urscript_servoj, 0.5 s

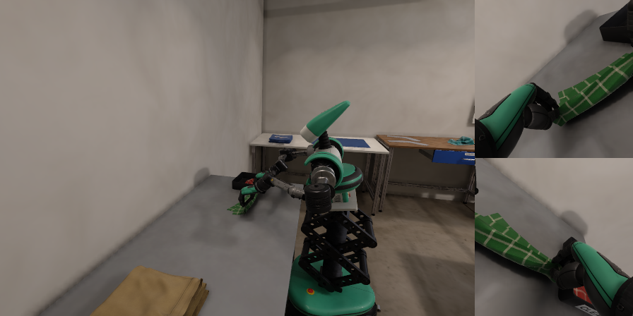R joints 89 17 -87 120 30 -103 95, 451 62 62, 18 0 -98, 98 -1 18, 0, tips 14 48 120, 19 59 125, 4 57 124, -12 53 122, -28 55 109. L joints 94 97 -91 143 42 -53 61, 453 281 64, 19 0 -98, -98 3 -19, 0, tips 18 -49 121, 20 -61 127, 4 -53 124, -13 -50 122, -27 -52 110. Torso joints 167. Base. Camera 23 1377 681, 38 -88 -29, -92 -40 -1
servoj([1.5528, 0.2960, -1.5175, 2.0968, 0.5306, -1.8006, 1.6557]) # right
rq_move(255) # right
set_thumb([0.014, 0.048, 0.120]) # right
set_index([0.019, 0.059, 0.125]) # right
set_middle([0.004, 0.057, 0.124]) # right
set_ring([-0.012, 0.053, 0.122]) # right
set_little([-0.028, 0.055, 0.109]) # right
servoj([1.6389, 1.6933, -1.5815, 2.4967, 0.7300, -0.9266, 1.0658]) # left
rq_move(255) # left
set_thumb([0.018, -0.049, 0.121]) # left
set_index([0.020, -0.061, 0.127]) # left
set_middle([0.004, -0.053, 0.124]) # left
set_ring([-0.013, -0.050, 0.122]) # left
set_little([-0.027, -0.052, 0.110]) # left
set_torso([0.167])
set_base([0.000, 0.000, 0.0000])

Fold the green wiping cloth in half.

servoj([1.5303, 0.2828, -1.5618, 2.1038, 0.4971, -1.8086, 1.7017]) # right
set_thumb([0.019, 0.069, 0.109]) # right
set_index([0.019, 0.040, 0.117]) # right
set_middle([0.004, 0.051, 0.121]) # right
servoj([1.5932, 1.7212, -1.6260, 2.5074, 0.6406, -0.8720, 1.1004]) # left
set_thumb([0.020, -0.070, 0.109]) # left
set_index([0.020, -0.038, 0.117]) # left
set_middle([0.005, -0.047, 0.121]) # left
set_base([0.000, 0.000, -0.0001])
